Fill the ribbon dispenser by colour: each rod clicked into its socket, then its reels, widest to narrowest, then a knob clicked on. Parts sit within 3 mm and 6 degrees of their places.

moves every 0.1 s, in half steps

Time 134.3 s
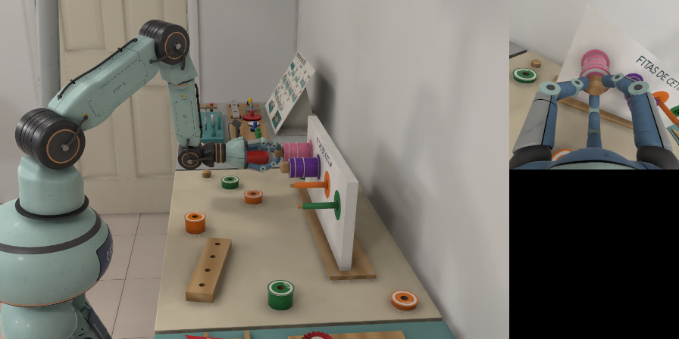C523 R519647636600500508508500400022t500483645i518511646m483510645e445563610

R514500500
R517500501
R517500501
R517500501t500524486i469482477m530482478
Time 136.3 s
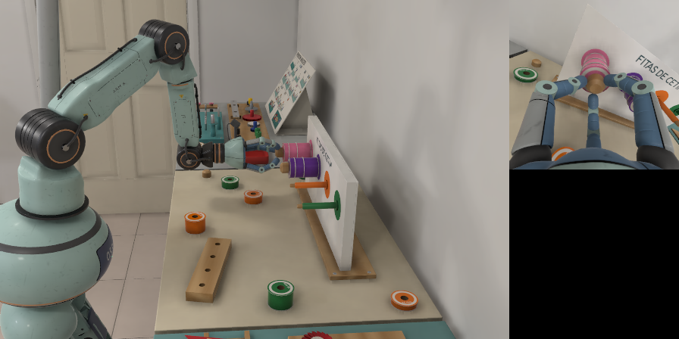C523 R517647636600500508508500400034t500477646i523514646m478511646e444563611

R465504489503498512500t500478501i516509501
R467508478506494527500m489508500
R463514462509490544500
R458522449511488557500
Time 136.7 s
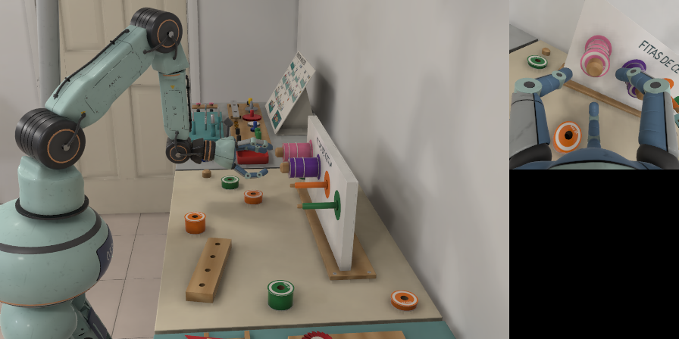C523 R510649631597519513512506401072t500455647i538522647m462522646e440553606

R447524439509488563500i501500500
R440524436508490564500
R435522435506490568500
R433522436503490567500
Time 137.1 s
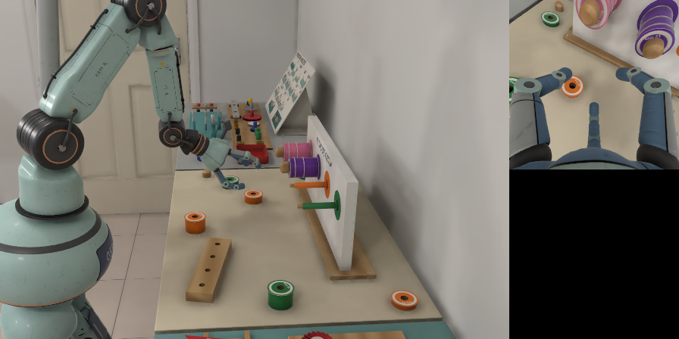C523 R496656618577560523515518403073t500455647i539522647m462522646e434535586

R431520437498492568500
R431518440491492568500
R429512434484492565500
R429508427479494563500
